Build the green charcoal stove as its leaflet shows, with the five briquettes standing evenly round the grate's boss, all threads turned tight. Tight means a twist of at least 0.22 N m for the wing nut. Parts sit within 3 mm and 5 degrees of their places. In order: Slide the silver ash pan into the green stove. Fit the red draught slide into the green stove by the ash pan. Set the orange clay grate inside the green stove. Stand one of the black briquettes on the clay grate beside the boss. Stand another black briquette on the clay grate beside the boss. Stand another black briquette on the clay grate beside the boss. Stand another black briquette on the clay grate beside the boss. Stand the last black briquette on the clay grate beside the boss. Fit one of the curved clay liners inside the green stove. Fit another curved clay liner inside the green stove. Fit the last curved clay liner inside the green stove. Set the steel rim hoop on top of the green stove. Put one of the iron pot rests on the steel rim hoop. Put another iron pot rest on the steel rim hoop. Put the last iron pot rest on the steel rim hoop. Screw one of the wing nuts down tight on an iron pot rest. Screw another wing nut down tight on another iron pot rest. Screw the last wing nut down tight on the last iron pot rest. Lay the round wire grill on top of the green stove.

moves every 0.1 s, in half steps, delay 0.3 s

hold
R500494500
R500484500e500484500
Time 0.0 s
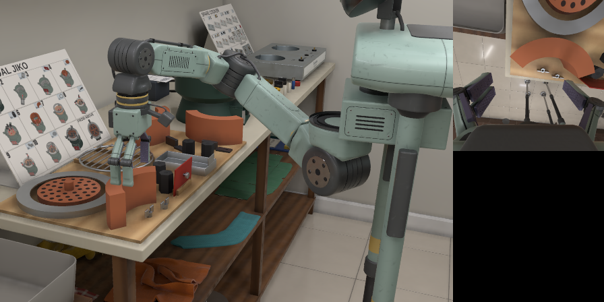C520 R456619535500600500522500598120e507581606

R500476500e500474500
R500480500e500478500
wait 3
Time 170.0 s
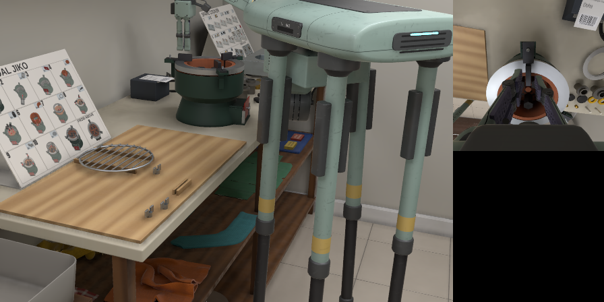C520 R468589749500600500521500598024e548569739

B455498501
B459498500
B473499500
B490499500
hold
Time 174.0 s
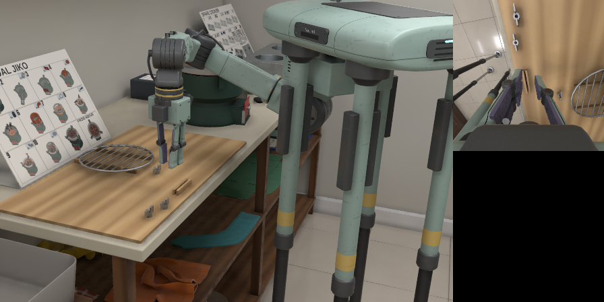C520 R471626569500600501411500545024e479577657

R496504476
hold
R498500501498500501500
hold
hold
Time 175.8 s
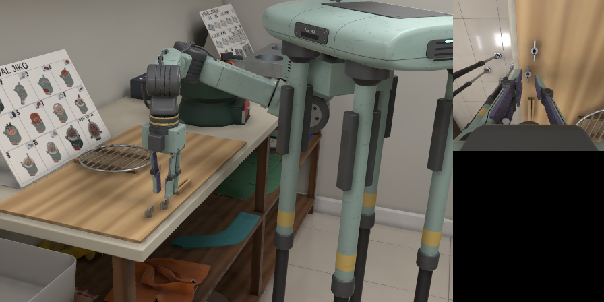C520 R470638556500600500407500536024e476584646

hold
hold
R500500500500500500476
hold
hold
hold
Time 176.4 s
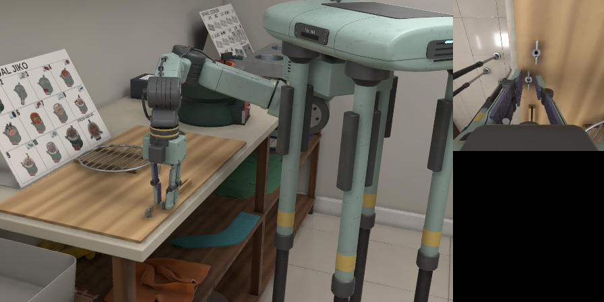C520 R470642556500600500407500536021e475585647

hold
hold
hold
hold
R499494503
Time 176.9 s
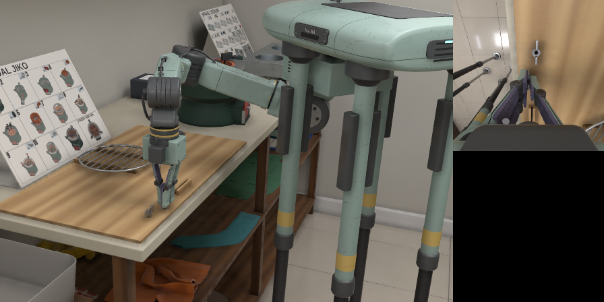C520 R470642556500600500407500536004e475585647

R499472506
R500452517500502500500
R497450556500504500500e515474553
R492458598500506500500e522478592
R490462621499506498500e530486611
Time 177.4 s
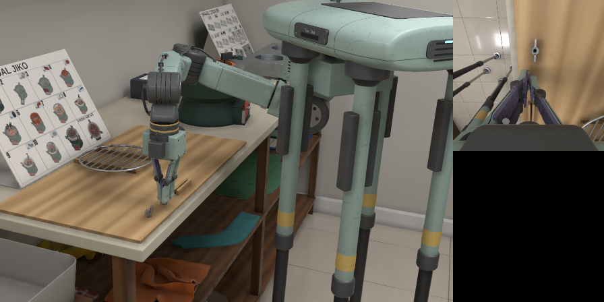C520 R470635559500600500407500537003e476583648

R492468622502506499500e536494609
R492470622503506498500e542498604
R490470623502506499500e549500600
R491470625502506499500e554504596
R491470625502506499500e561506592
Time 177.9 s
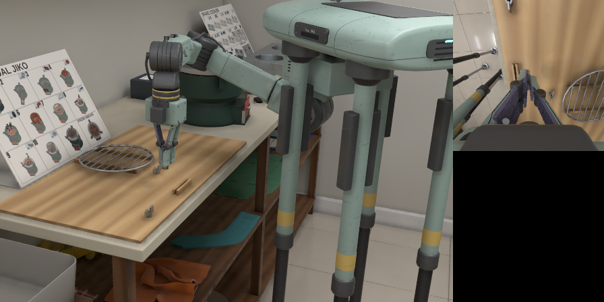C520 R467626589499600499409500542003e485580677

R491470625502508499500e563510585
R492470622502508499500e564510575
R492470622502506499500e571500568
R489470626502506499500e586480562
R491468625502506499500e582484553
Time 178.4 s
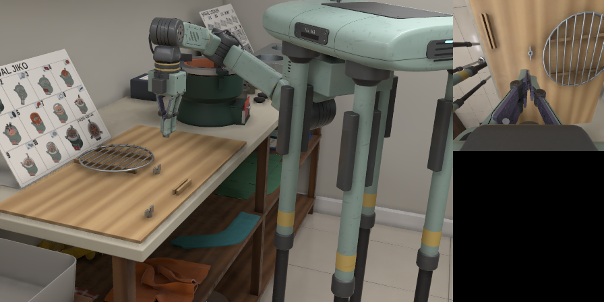C520 R465618622499600499412500547003e502582702

R491468625502506499500e574494544
R490470623502506499500e577482535
R488470624502508499500e572480528
R490470621503508501500e556494522
R490470623503506501500e558482514
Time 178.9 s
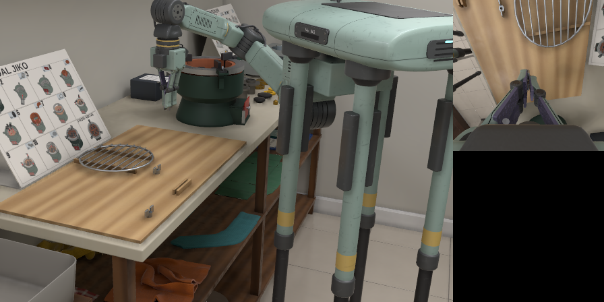C520 R462609657500600499415501552003e524578716

R491470625500506500500e552478508
R493468624501506502500e536488507
R490470623503506501500e521496505
R489470626503508501500e508496502
R490470623503508501500e501494497
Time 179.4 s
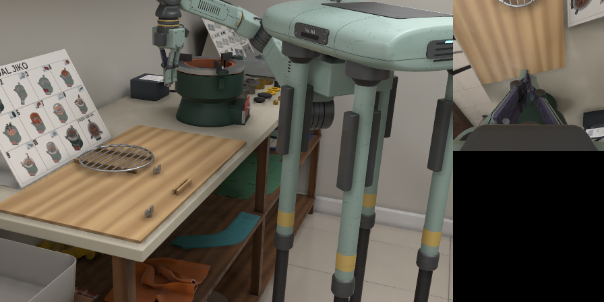C520 R460601690500600499418500558003e538575720

R490470623503506501500e494486492
R489472622503506501500e487474485
R490472623503508501500e478472479
R490478621503506501500e465476473
R489488614503506501500e451482471
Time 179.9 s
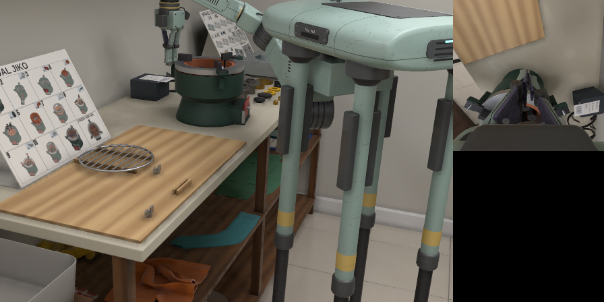C520 R457592724500600499422501563003e538572718

R491496589e454490476
R493502561503504501500e463500482
R494504531e478502489
R496504508503500501500
hold
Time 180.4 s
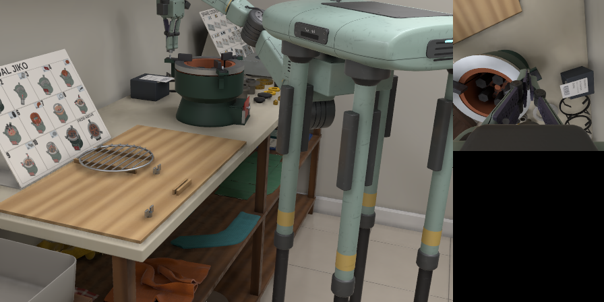C520 R456589751500600499425501567003e526568712

hold
R498500501
hold
R499504498
R499512498
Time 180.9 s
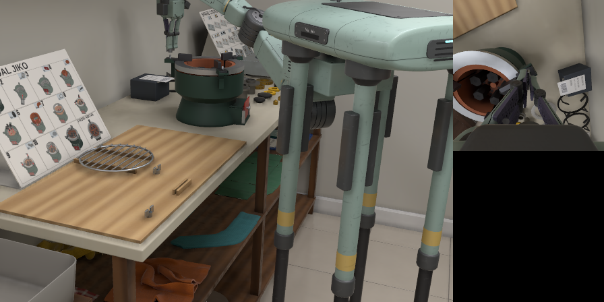C520 R455589752500600500425500567003e525568711

R500516500
R500516500
R500514500
R500514500
R501508502
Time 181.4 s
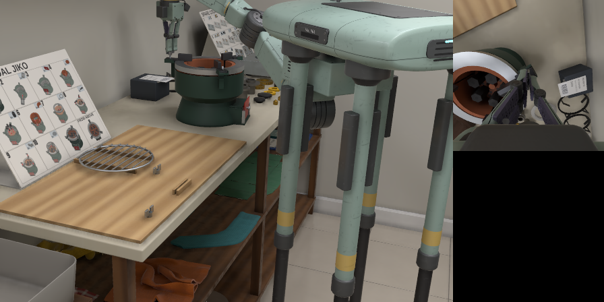C520 R455592752500600500425500567003e527570713

hold
hold
R499504503500548500500
R499504503500594500500e501496497
R499502503500610500500
R499502503500612500500
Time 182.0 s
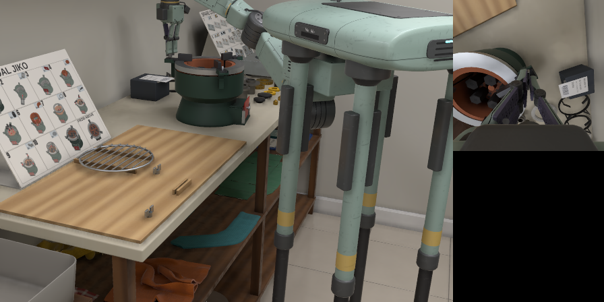C520 R455593752500600500429500570003e528570714

R499502503500612500500e503492498
R499502503500612500500
R501502502500614500500
R501502502500612500500e505492497
R500502500500612500500
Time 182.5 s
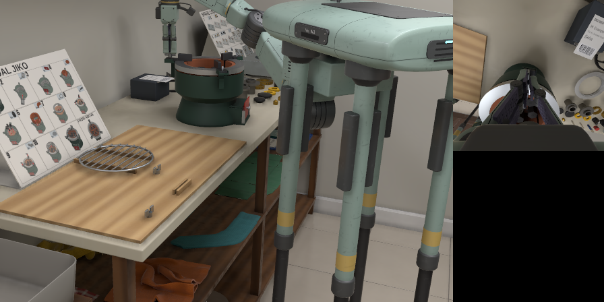C520 R455593752500600500524500597003e528569713

R498502501500612500500
R498502501500612500500e501492494
R500502500500612500500
R498502501500612500500
R498502501500610500500e501490494
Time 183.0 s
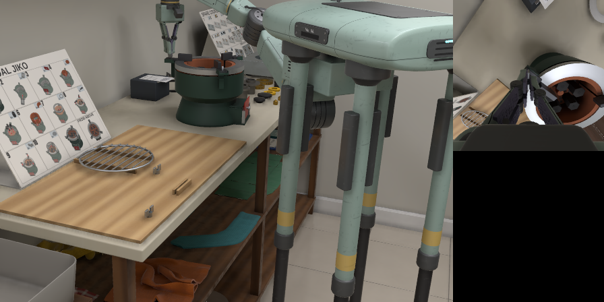C520 R455593752500600500596500527003e529567712

R498502501500614500500
R498502501500610500500
R498502501500612500500e503490493
R498502501500610500500
R498502501500610500500
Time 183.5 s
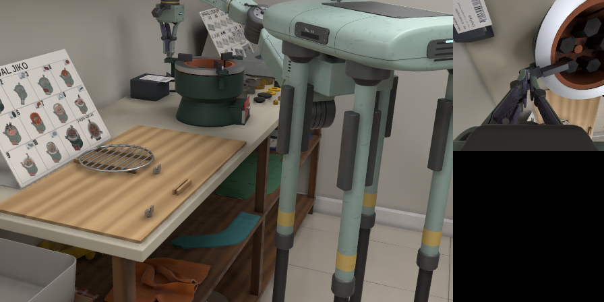C520 R455593752500600500570500429003e529565711

R498502501500604500500
R498502501500562500500
R498502501500522500500
hold
hold
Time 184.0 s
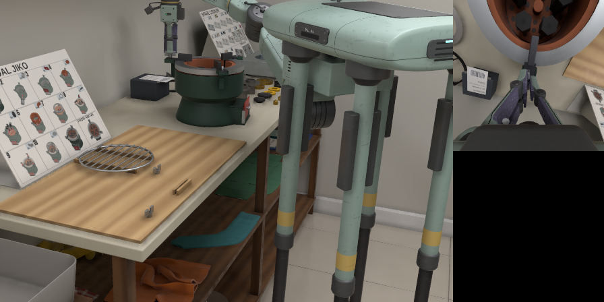C520 R455593752500600500480499402003e529563710

R498502501500500500510
R498502501500500500509
hold
hold
R500498500
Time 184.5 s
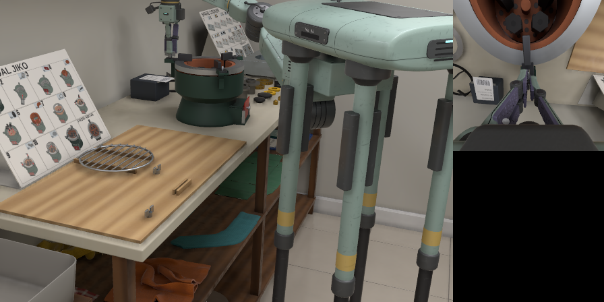C520 R455594752500600499475499403012e529564710

R500488500
R500480500502490499500
R500484500502450499500
R500494500500408500500
R500500500500390500500e502506503
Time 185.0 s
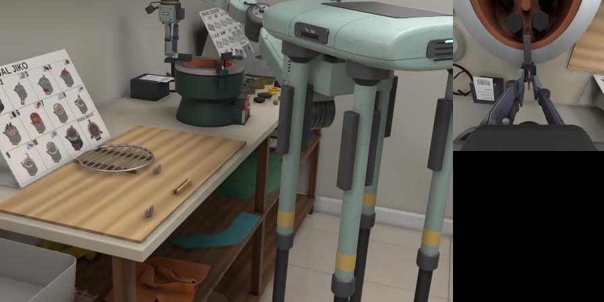C520 R455591752500600500478500402015e527563709

R500502500500386500500
R500500500500386500500
R500502500500384500500e499504503
R501500502500384500500
R500498500500384500500
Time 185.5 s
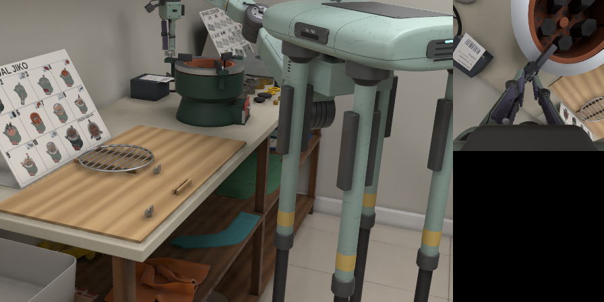C520 R455591752500600500570500428015e527565710

R499500498500386500500e499504503
R500502500500384500500
R500500500500382500500
R500500500500386500500e498504504
R500500500500384500500
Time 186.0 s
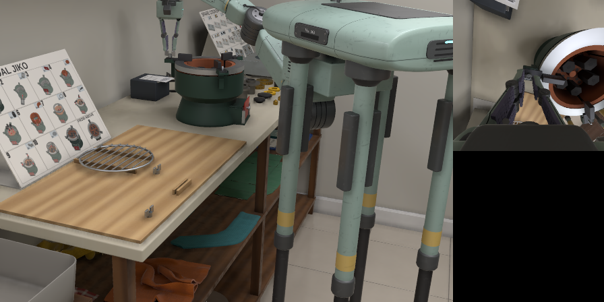C520 R455591752500600500598500519015e527567711

R500502500500394500500
R500512500500434500500
R500518500e513502508
R500512500
R502504499500500500500
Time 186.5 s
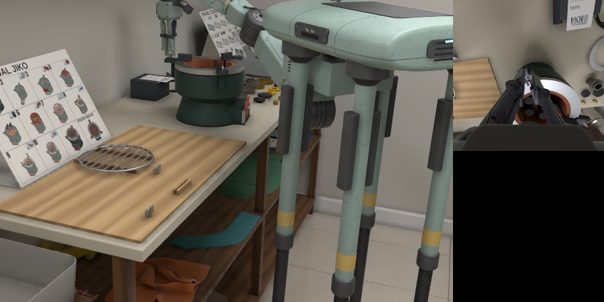C520 R455592752500600500532500595015e527569712

hold
R500500500
R498500501500508500485
R498500501500550500500
R500500500500592500500
